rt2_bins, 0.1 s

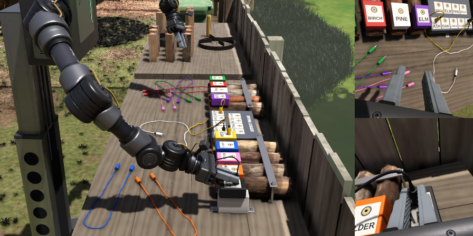R 685 -472 972, 94 3 -35, 4 -100 0, 13. L 476 403 1146, 34 -41 -85, -32 -90 31, 27. Base. Camera 589 -1634 1701, -6 91 -42, 100 7 0

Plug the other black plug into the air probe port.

0 128 128 128 128 128 128 193 128 128 128 128 128 128 192 128 128 128
